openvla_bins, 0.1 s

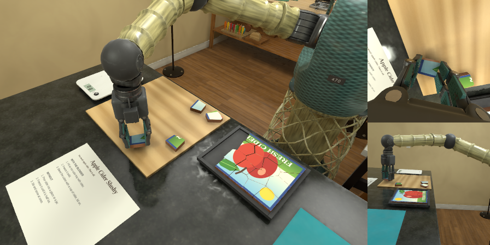R -132 39 633, -1 74 67, 98 -13 15, 42. Camera 505, 0 -73 -68

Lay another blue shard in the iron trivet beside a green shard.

145 128 122 128 144 142 88
